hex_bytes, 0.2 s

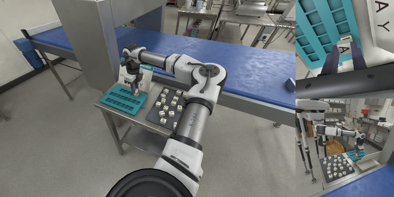R -75 488 553, 0 100 0, 51 0 86, 25. Base. Head 2 46. Camera 559, 0 72 70, 100 0 0

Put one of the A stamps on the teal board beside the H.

8F18148458047F872FFFF800800800800800
